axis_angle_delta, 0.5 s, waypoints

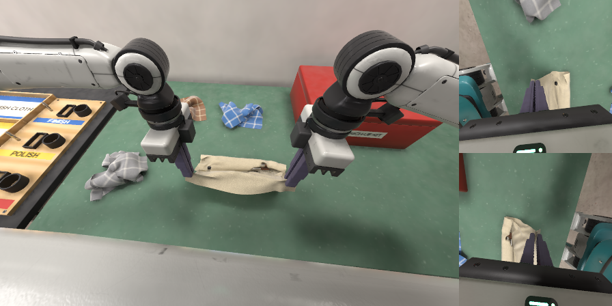R 331 -123 916, -9 6 -99, -100 1 9, 7. L 339 138 895, -10 -6 -99, 100 -1 -9, 2. Base. Head 6 54. Camera 142 7 1269, 58 6 -81, 10 -99 0

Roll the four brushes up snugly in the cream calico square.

right position: 6.6 -0.1 2.7; rotation: -0.69 0.71 -0.15 0.1; gripper: 0.5
left position: 5.3 -0.1 2.2; rotation: 0.34 0.87 0.35 0.1; gripper: 0.5
base: 0.0 0.0 0.0
